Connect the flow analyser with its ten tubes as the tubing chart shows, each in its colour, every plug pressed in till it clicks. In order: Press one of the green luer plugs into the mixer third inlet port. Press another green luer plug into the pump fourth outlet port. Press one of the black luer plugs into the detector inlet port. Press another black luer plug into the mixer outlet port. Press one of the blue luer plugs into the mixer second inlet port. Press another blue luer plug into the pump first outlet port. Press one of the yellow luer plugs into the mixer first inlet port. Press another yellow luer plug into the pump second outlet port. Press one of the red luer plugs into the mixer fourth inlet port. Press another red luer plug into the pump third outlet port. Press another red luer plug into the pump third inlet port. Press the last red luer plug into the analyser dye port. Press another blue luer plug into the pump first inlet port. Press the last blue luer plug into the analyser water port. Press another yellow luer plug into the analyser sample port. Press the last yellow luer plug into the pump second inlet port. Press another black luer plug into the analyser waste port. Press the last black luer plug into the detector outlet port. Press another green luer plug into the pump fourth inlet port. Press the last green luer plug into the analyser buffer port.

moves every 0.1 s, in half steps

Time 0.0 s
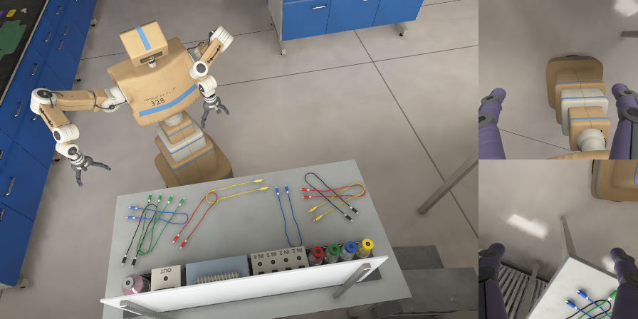C556 R298799434500600500583500555126t500426646i500574647e271714480 L447786505500600500417500445126t500575646i500426647e463707558

R500496503 L500498503
R500494503 L500494503
R500484503e502490497 L500486503e500492497
R500472503e501478498 L499474504e501482496
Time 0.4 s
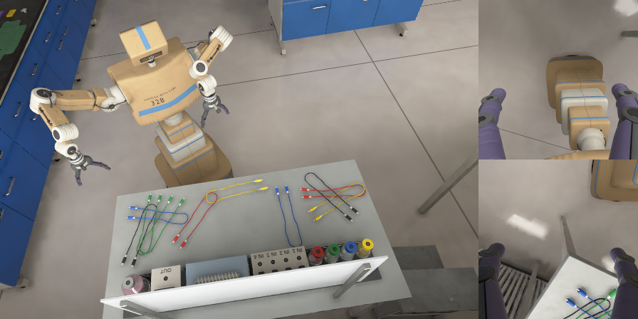C556 R298797434500600500583500555126t500426646i500574647e271713481 L447784505500600500417500445126t500575646i500426647e462706558

R500462503e502466497 L501464506e501472496
R500454503e504458498 L500456503e498466496
R500446503e504452501 L500446503e494460495
R500446503e504452501 L500446503e492458497
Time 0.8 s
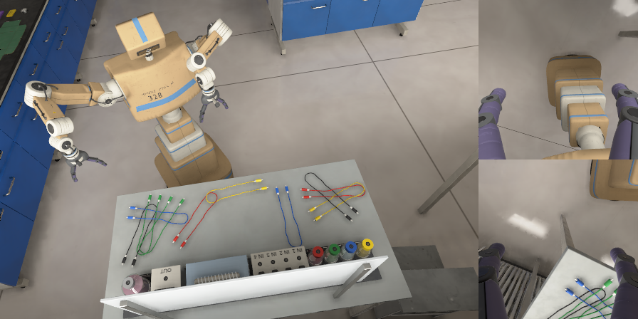C556 R298787434500600500583500555126t500426646i500574647e271704481 L447773505500600500416500445126t500575646i500426647e462698558

R501452506e504456498 L500454503e495462496
R502454504e504456498 L500456503e497462498
R500456503e504458498 L500456503e497462498
R500454503e504458498 L500454503e497462498
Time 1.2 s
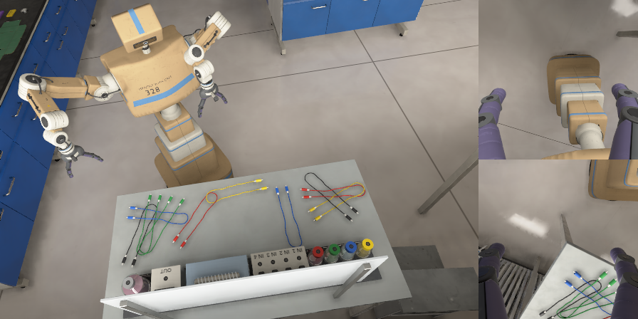C556 R298777434500600500583500555126t500426646i500574647e271694481 L447764505500600500417500445126t500575646i500426647e462689558

R500456503e502460497 L500458503e498464496
R500456503e502460497 L502460504e498464496
R500454503e504458498 L502456504e497462498
R502458504e502460497 L499460504e498464496
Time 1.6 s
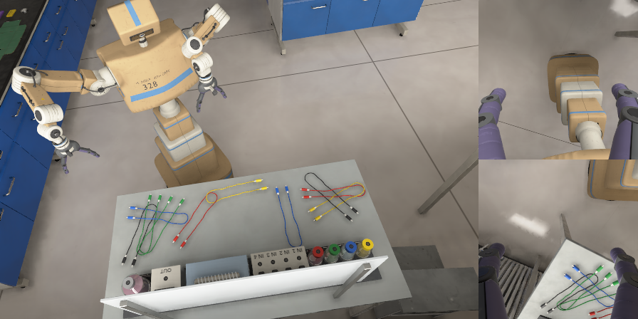C556 R298768434500600500583500555126t500426646i500574647e271685481 L447755505500600500417500445126t500575646i500426647e462681558

R500456503e502458497 L499458504e498462496
R500456503e504458498 L500456503e498462496
R499454504e504458498 L500456503e498462496
R499456504e504458498 L502456504e498462496
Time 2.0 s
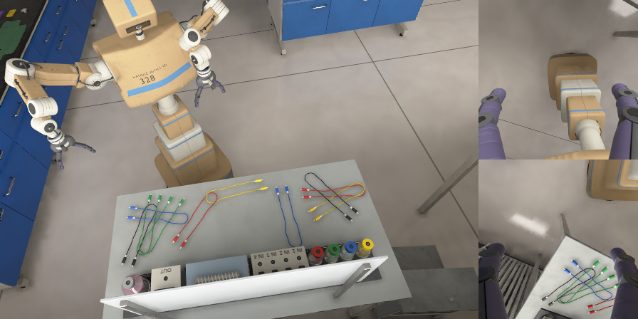C556 R298759434500600500583500555126t500426646i500574647e271676481 L447746505500600500416500445126t500575646i500426647e462672558

R500456503e504458498 L502456504e498462496
R502458504e504460495 L499460504e499466494
R502464504e502464494 L499468504e503470492
R500474503e501472493 L500476503e503478492
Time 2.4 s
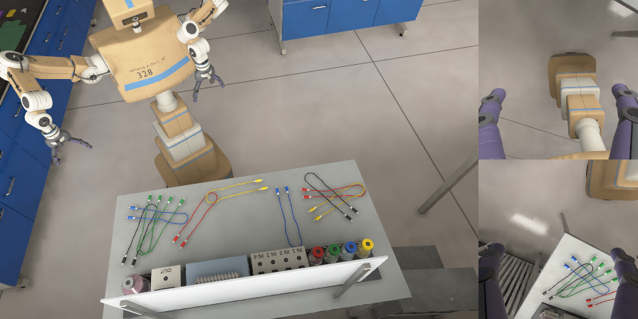C556 R298751434500600500583500555126t500426646i500574647e271667481 L447738505500600500417500445126t500575646i500426647e462664557

Le502492494
hold
hold
hold
hold
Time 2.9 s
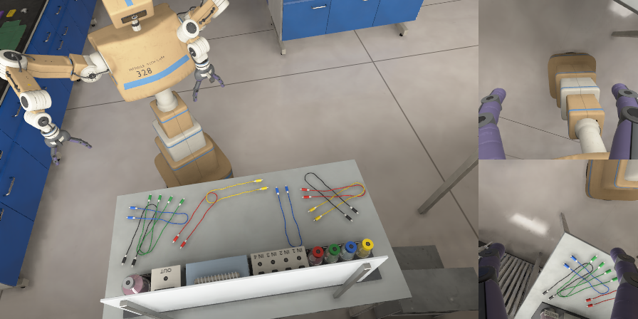C556 R298751434500600500583500555126t500426646i500574647e271665481 L447738505500600500417500445126t500575646i500426647e463663557

hold
hold
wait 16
Rt500503500i500497500 L512516517500498500500t500497500i500504500e512502507
Rt500512500i500488500 L523538532502496501500t500488500i500512500e528502520
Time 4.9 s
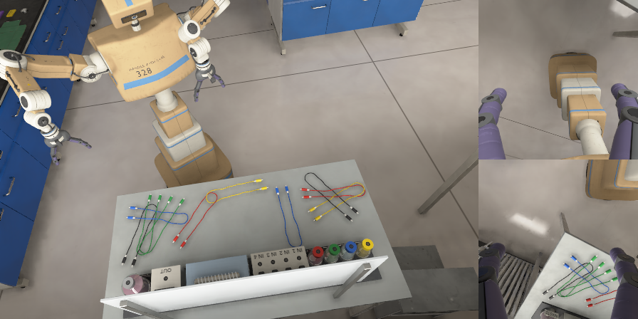C556 R298751434500600500583500555126t500427646i500572647e271665481 L448741506500600501417500444126t500573646i500428647e464663558

L537562547502492504500t500488500i500512500e547514527
Rt500510500i500489500 L545578556503490505500t500490500i500511500
Rt500507499i500490499 L551586561505486507500t500493500i500511500
Rt500506500i500489500 L553588562506484505500t500494500i500511500
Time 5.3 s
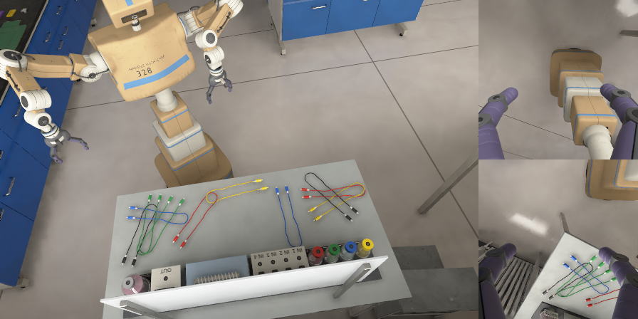C556 R298751434500600500583500555099t500441646i500557647e271665481 L458758518496600504422499437099t500559646i500443647e477670564

Rt500506500i500489500 L551590564506484505500t500495500i500511500
Rt500506500i500488499 L548588564506484505500t500494499i500511499
Rt500507500i500489495 L547586563506486505500t500493500i500511495
Rt500507500i500488490 L548582559505488504500t500492500i500512490
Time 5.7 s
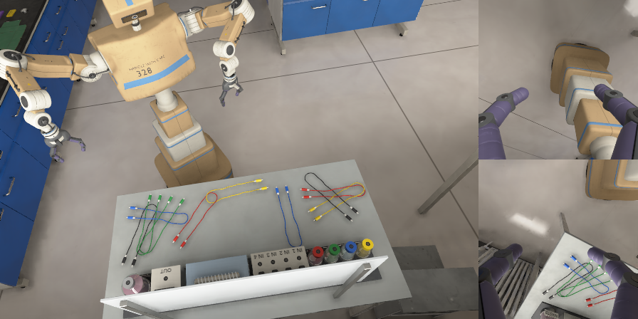C556 R298751434500600500583500555077t500449646i500542644e271665481 L468778531491599508430500429077t500551646i500458644e489682571

Rt500508500i500487485 L540568550503492502500t500492500i500513485
Rt500508497i500488488 L527546537502496501500t500492496i500511488
Rt500508493i500489493 L514524521t500492493i500510493
Rt500508491i500490498 Lt500492491i500510498
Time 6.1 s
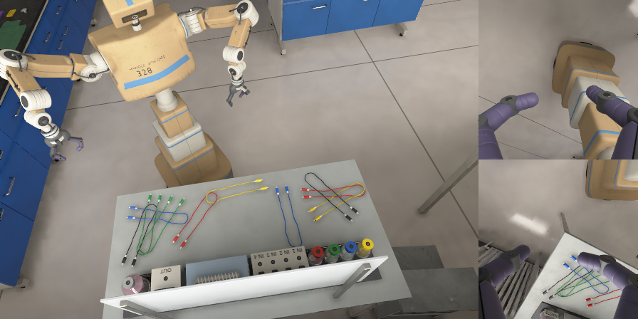C556 R298751434500600500583500555052t500459642i500528631e271665481 L474787538490599509432500426052t500541641i500472631e494690577

Rt500512487i500495499 Lt500488487
Rt500511490i500495500 Lt500489490
Rt500509493i500495500 Lt500492494i500505500
Rt500506498 Lt500495498
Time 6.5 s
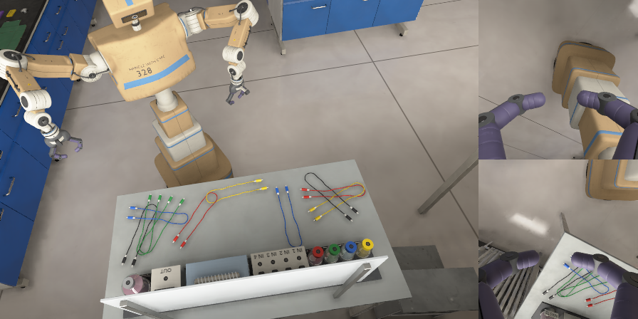C556 R298751434500600500583500555033t500472630i500521631e271665481 L473787538490599509432500427033t500529630i500479631e494690577

R501494506t500505500 L500496503t500495500
R499492507t500505500 Lt500495500
Rt500504499i500498499 L501496506i500502499
Rt500507497i500492496 Lt500494498i500508496
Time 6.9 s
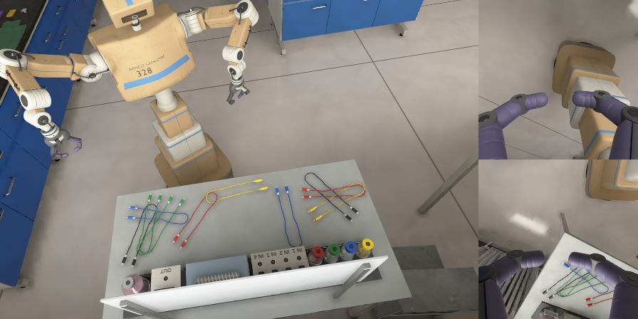C556 R298750435500600500583500555025t500477630i500519630e271665481 L473787538490599509432500427025t500523630i500481630e494690577

Rt500502500i500499500 L500498503t500498500i500501500
Rt500504499i500493497 Lt500495498i500507497
R500498503t500500501i500504502 Lt500499501i500496502
R496500505t500500501
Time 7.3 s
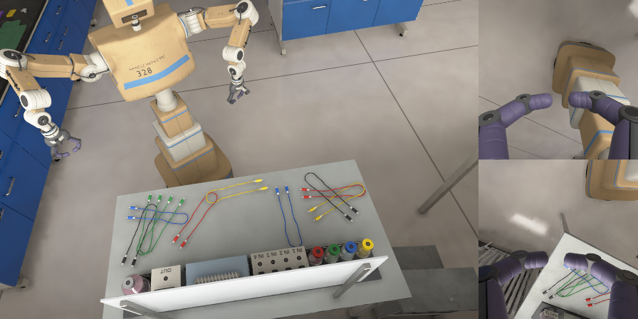C556 R298750435500600500583500555017t500481629i500515629e271665481 L474787538490599509432500427017t500519629i500485629e494690577

R491506508501498496500
R484516510500496490500
R480526512501494486500
R481538518504490483500
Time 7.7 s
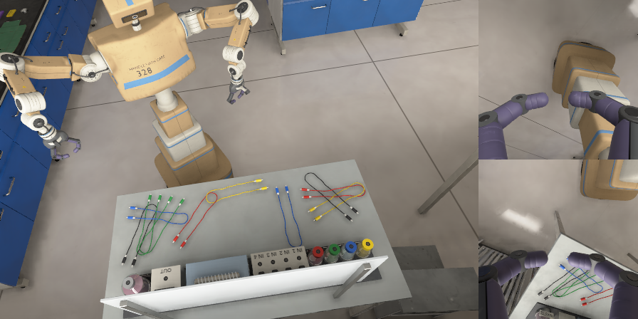C556 R295755437508600502581492558022t500480630i500519630e265670483 L473787538490599509432500427021t500519630i500481631e494690577

R486552524506486479500
R498566529506480474500
R517578534505474468500e456588501
R542584541505468465500e464602494
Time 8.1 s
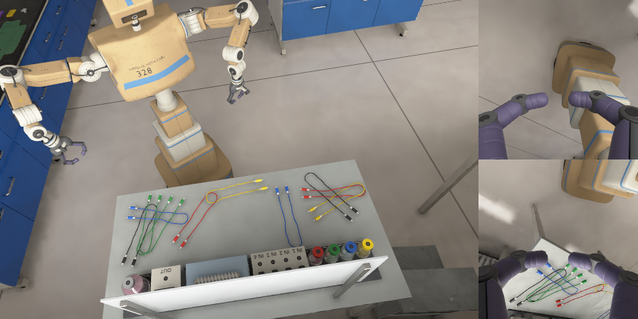C556 R296771443528595510566473570022t500480630i500519630e255685484 L473787538490599509432500427021t500519630i500481631e494690577

R569588548503458464500e481612482
R601590553500448462500e495622471
R626580557497440459500e519618464
R650568566492430455500e543612450
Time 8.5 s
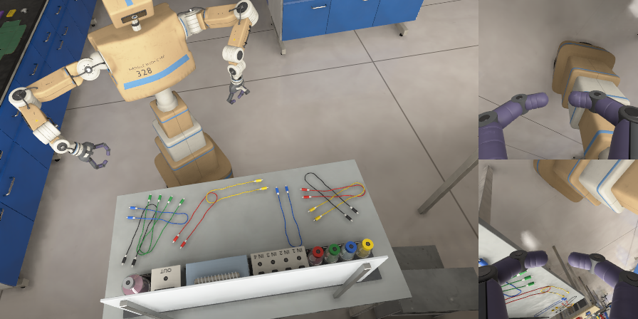C556 R321790455548583527522459589022t500480630i500519630e254709479 L473787538490599509432500427021t500519630i500481631e494690577

R662550573487422456500e567598438
R663530574480416458500e589576433
R656516581474412462500e607552430
R639506583469408465500e620528432
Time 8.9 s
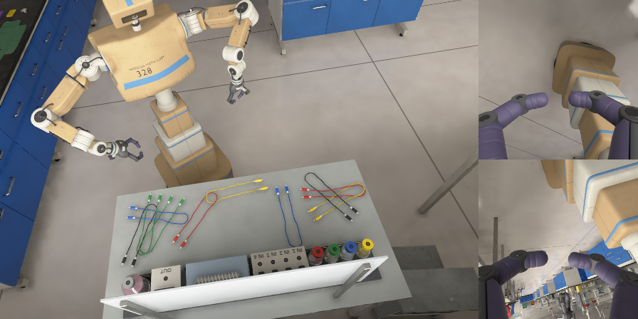C556 R355796472548574547452477585022t500480630i500519630e272726465 L474787538490599509432500427021t500519630i500481631e494690577

R617502578464404468500e632506437
R592500568459404475500e635480446
R567500554457406481500e635458456
R543500536457410486500e629444470
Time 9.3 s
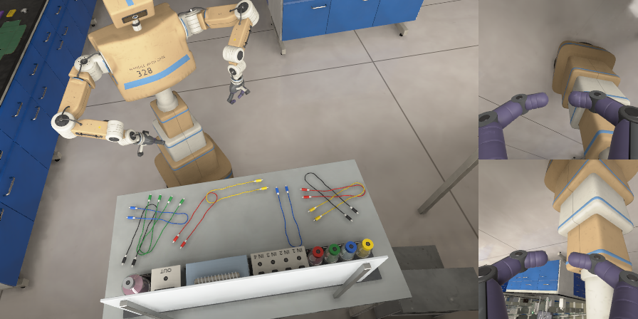C556 R373798485525582551406508533022t500480630i500519630e300723453 L474787538490599509432500427021t500519630i500481631e494690577

R523502516456416491500e619434482
R509502495458424495500e601428496
R500500477462432500500e592428504
R495496468463440504500e581432514
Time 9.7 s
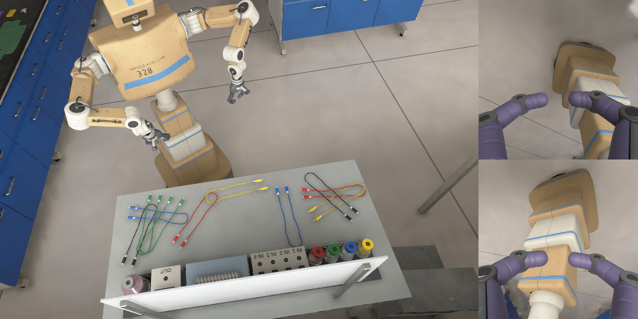C556 R374799482503595532404512474022t500480630i500519630e322708452 L474787538490599509432500427021t500519630i500481631e494690577

R493492464468452505500e563444517
R492490465473462504500e546456516
R491490470481472505500e534464515
R493492479486482504500e527476511
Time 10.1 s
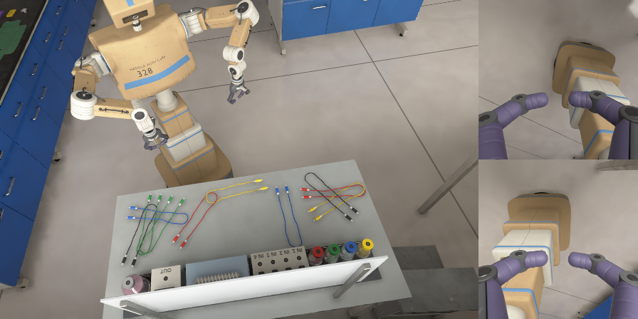C556 R373797474494599514414502449022t500480630i500519630e332698455 L474787538490599509432500427021t500519630i500481631e494690577

R495496491e515488507
R497496498497498500500e508496503
hold
hold
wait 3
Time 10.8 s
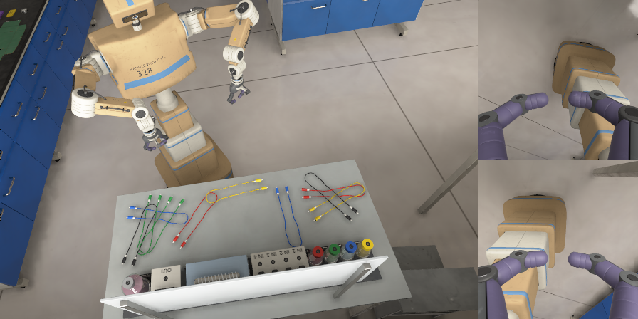C556 R373797473493599512415500447022t500480630i500519630e334696456 L474787538490599509432500427021t500519630i500481631e494690577

R496500502
hold
hold
hold
B501500499
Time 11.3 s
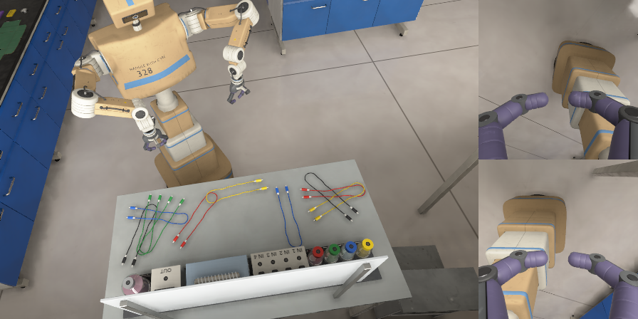C556 R372797473493599512415500447022t500480630i500519630e334696456 L474787538490599509432500427021t500519630i500481631e494690577

B504501495
B509503490
R498498499 B514505485
B519506479
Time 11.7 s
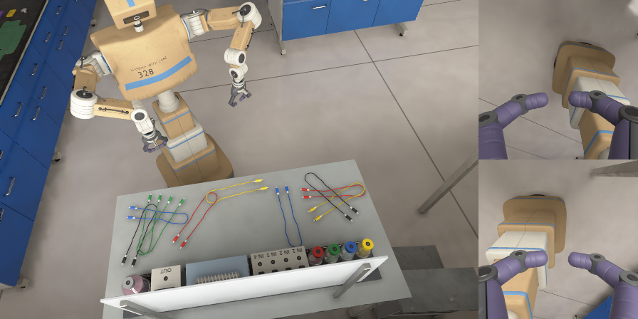C556 R373797470493599512413500450022t500480630i500519630e334696455 L476787531490599509430500429021t500519630i500481631e497690571

B523507474
B527508470
B531509466
B536510461
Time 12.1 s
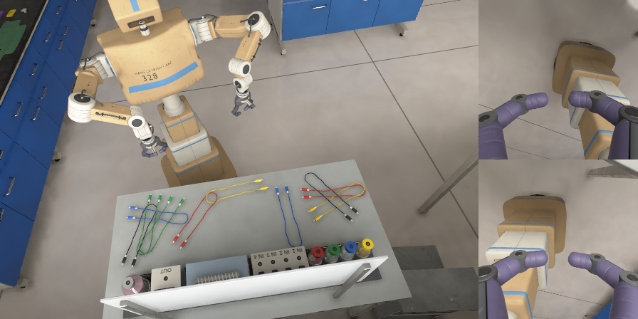C556 R373797461494599513409500459022t500480630i500519630e333696450 L482787512491599510423500436021t500519630i500481631e506690551

B538510458
B541511455
B542511454
B543511453
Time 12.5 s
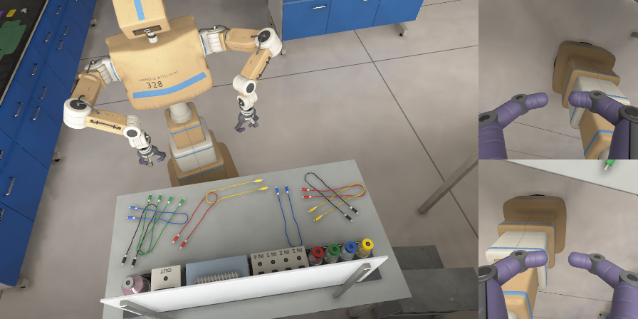C556 R372797448496599514404500471022t500480630i500519630e330696443 L487787484492599511415500447021t500519630i500481631e515690521

B545512451
B544513451
B544512451
B543512453
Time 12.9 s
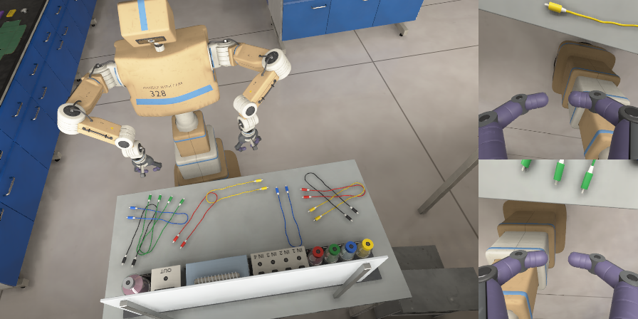C556 R369797435498599514401500486022t500480630i500519630e327696436 L488787454494599512408500460021t500519630i500481631e522690486

B541511456
B537510459
B535510461
B532509464
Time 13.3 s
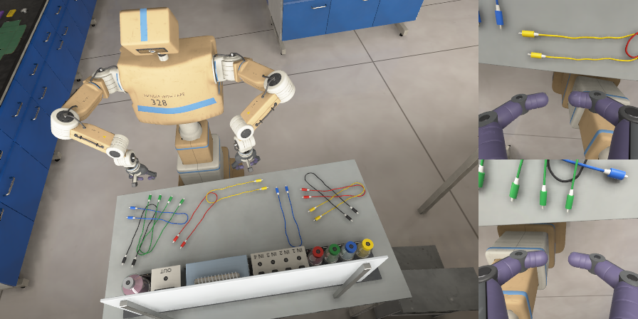C556 R365797425500599514400500498022t500480630i500519630e323696431 L485787429496599513404500472021t500519630i500481631e523690455

B527508470
B523507475
B519505479
B514504484
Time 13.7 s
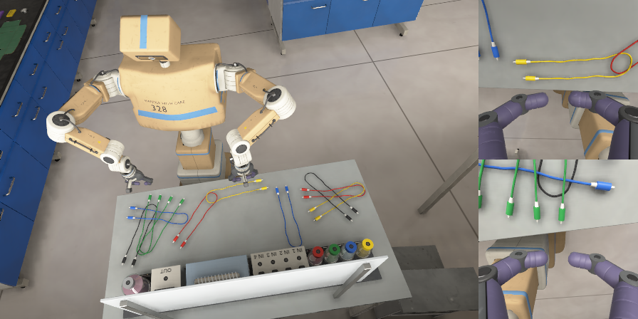C556 R362797419501599514400500505022t500480630i500519630e321696428 L482787414497599513402500479021t500519630i500481631e521690436

B509503490
hold
hold
hold
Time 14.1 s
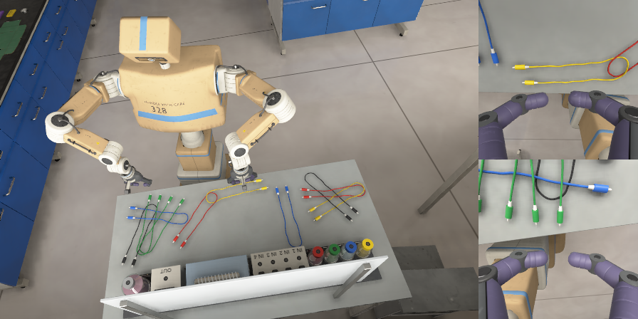C556 R362797418501599514400500506022t500480630i500519630e320696427 L482787412497599513402500480021t500519630i500481631e521690432

hold
hold
R498528499
R496560499
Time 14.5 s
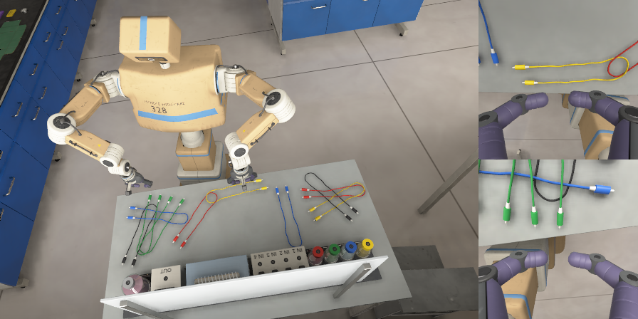C556 R362802418501599514400500506022t500480630i500519630e321698426 L482787411497599513402500480021t500519630i500481631e521690432

R494586498
R495600496
R497590498497498500500e515578497
R496568499497498500500e509564502
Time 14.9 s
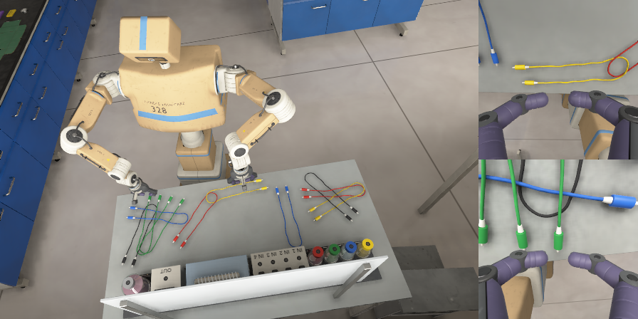C556 R361821417501599515400500505022t500480630i500519630e324713425 L482787411497599513402500480021t500519630i500481631e521690432

R497550500
R497534500
R499528502
R499526502
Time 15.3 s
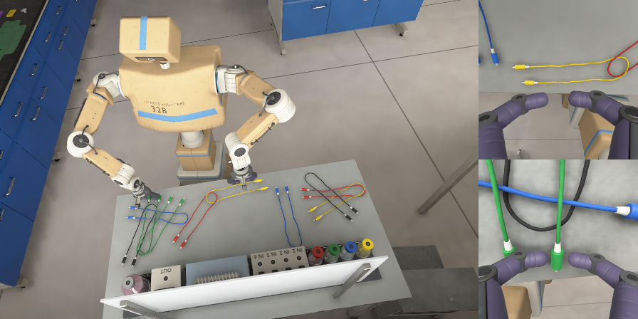C556 R361830416501599514400500505022t500480630i500519630e326721425 L482787412497599513402500480021t500519630i500481631e521690432

R498516503
hold
Ri500501502
Rt500499502
Rt500504502i500497502
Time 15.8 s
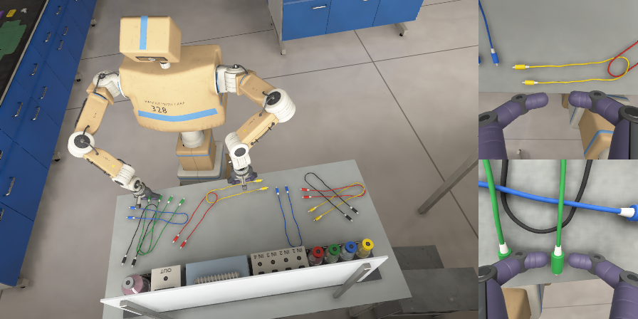C556 R361830416501599514400500505020t500481628i500518629e326722425 L482787412497599513402500480021t500519630i500481631e521690432

R499502502
Ri500497502
R498502503t500502501i500496501
Rt500502501i500496501
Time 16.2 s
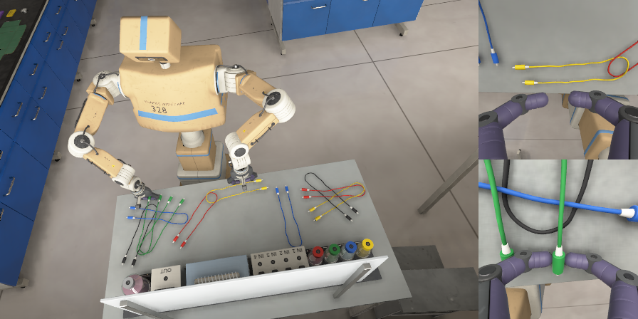C556 R361830416501599514400500505013t500485629i500514630e326722425 L482787412497599513402500480021t500519630i500481631e521690432

Rt500502501i500496501
Rt500501499i500496498
Rt500509494i500484490
Rt500516489i500475481
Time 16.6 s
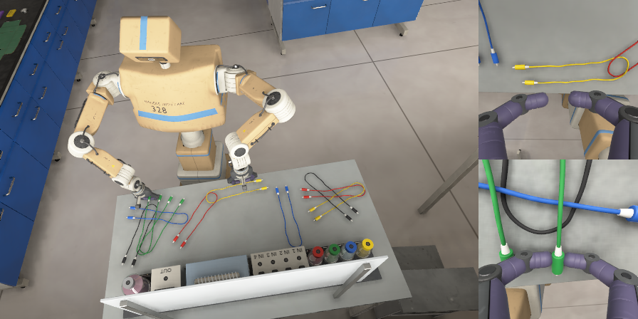C556 R361830416501599514400500505009t500487628i500512629e326722425 L482787412497599513402500480021t500519630i500481631e521690432

Rt500517488i500474480
Rt500518489i500474481
R499494504i500474482
R499470504t500517490
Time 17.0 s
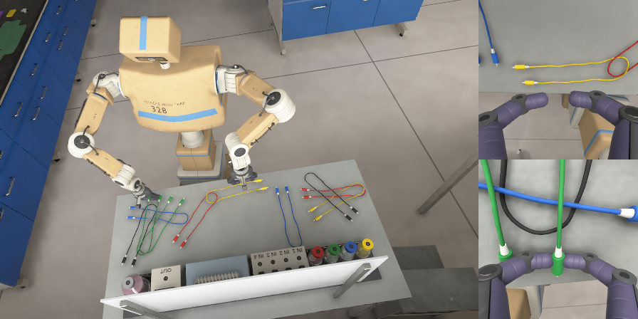C556 R361830416501599514400500505006t500488627i500511628e326722425 L482787412497599513402500480021t500519630i500481631e521690432

R499440502t500516490i500475483
R500408500502506497500t500512493i500479487
R501386498506514492500t500510494i500481489
R504374495507520491500t500512493i500479487
